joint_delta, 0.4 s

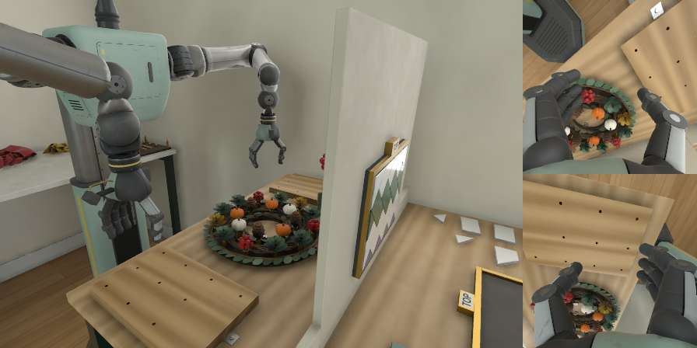R joints 109 51 -123 125 -68 -1 -30, 420 -250 132, 0 0 -100, -98 -18 0, 85, tips 0 -52 145, 23 50 146, 0 51 146, -23 50 146. L joints 109 68 -122 125 -74 -2 10, 405 343 131, 1 -1 -100, 70 72 0, 85, tips 0 52 145, 23 -50 147, 0 -51 147, -23 -50 147. Torso joints 814. Base. Camera 946 -581 470, -49 80 -34, 85 53 0

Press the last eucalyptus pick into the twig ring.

R500500500500500500500501t500499500i500500500m500500500r500500500 L505521501486489503467501t500500500i500500500m500500500r500500500 B500500500
